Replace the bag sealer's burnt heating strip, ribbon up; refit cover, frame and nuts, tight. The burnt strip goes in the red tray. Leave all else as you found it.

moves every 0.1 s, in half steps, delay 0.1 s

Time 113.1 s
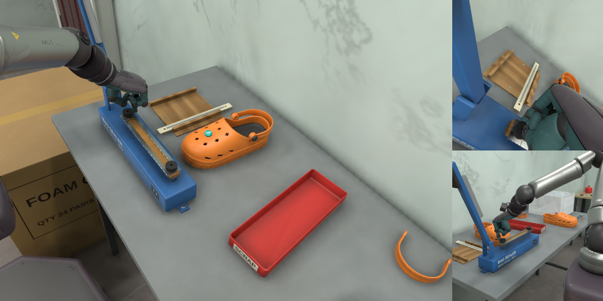C544 R451641422500600500580500560000t521544580i516556627m506544574r490540566l478538560e421550324

R462498496i500497499
R471498479i500496499
R489498470i500496499
R506500466i500497499
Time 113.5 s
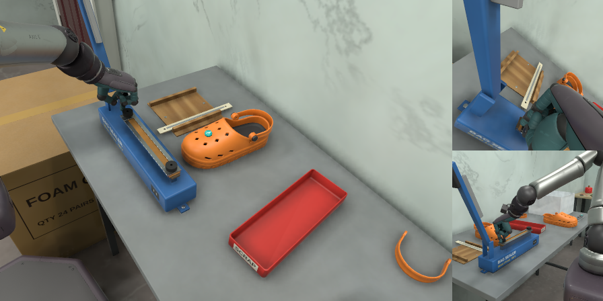C544 R446641422500600500580500560000t521544580i517550625m506544574r490540566l478538560e418548325

R520500465i500497499
R530500466
R539498474e511518471
R543498487
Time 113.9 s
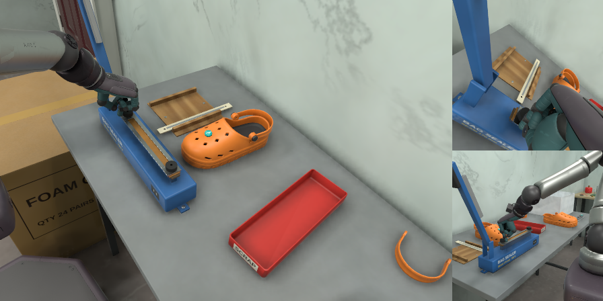C544 R448641417500600500580500560000t521544580i518542622m506544574r490540566l478538560e416549320

R542498503i499505502
R531498519i499506502
R511500530i499506502
R490500533i499505501
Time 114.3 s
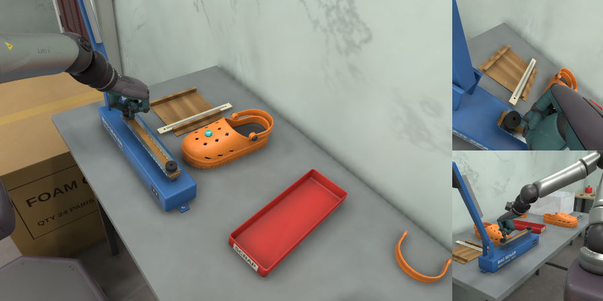C544 R454641417500600500580500560000t521544580i517546624m506544574r490540566l478538560e419551319

R476498533
R466498531
R460500524i500501500e498490524
R456500511i500498500e491492515
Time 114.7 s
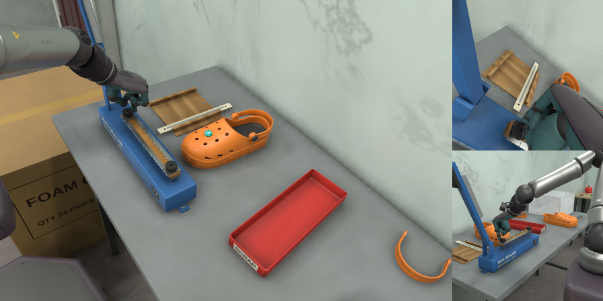C544 R452640423500600500580500560000t521544580i516554626m506544574r490540566l478538560e421550324

R461500493i500497499e486492498
R469500479i500496499e480494485
R489500470i501495498
R506500466i501494498
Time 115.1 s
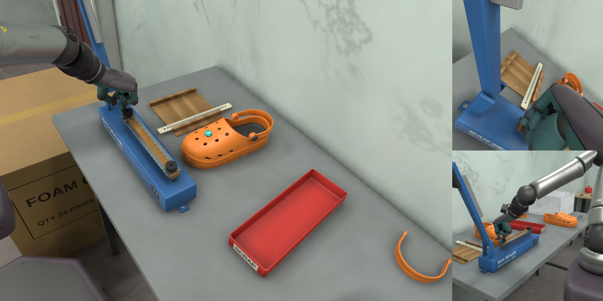C544 R445641422500600500580500560000t521544580i517550625m506544574r490540566l478538560e418548325

R520498465i500497499
R530498466i500499500
R536498476
R541500486i499504502
